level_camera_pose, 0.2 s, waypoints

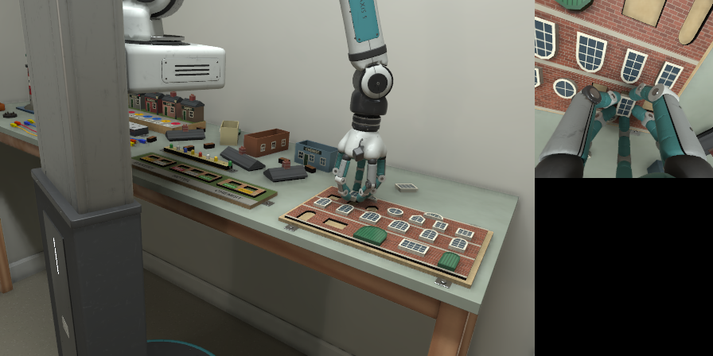R 224 355 891, -1 100 0, -31 0 95, 28, tips 0 -21 146, 25 -8 146, 12 17 146, -14 20 146, -20 -6 146. Base. Camera 1244, 2 35 94, 100 -6 0
R556589473499600500469500595028t500500500i500500500m500500500r500500500l500500500 B500500500

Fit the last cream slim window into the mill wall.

R556589473499600500469500595013t500502499i495502498m498496498r504496498l504502498
